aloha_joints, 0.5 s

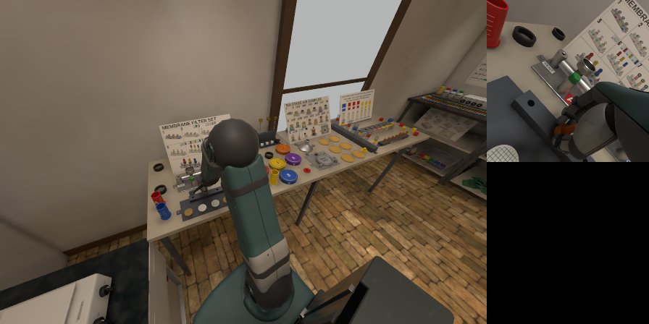R joints 8 22 126 -5 0, 554 -53 45, 0 0 -100, 99 -13 0, 14, tips 16 30 124, 23 58 124, 6 61 125. Torso joints 549. Base. Head -38 41. Camera 7 121 709, 60 -47 -65, -62 -79 0
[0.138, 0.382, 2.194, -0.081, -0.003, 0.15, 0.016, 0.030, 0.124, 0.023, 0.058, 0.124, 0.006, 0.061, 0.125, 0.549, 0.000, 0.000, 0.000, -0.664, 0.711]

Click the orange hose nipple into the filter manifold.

[0.241, 0.280, 2.062, 0.150, -0.001, 0.00, 0.016, 0.040, 0.121, 0.023, 0.054, 0.123, 0.006, 0.056, 0.123, 0.549, 0.000, 0.000, 0.000, -0.664, 0.711]
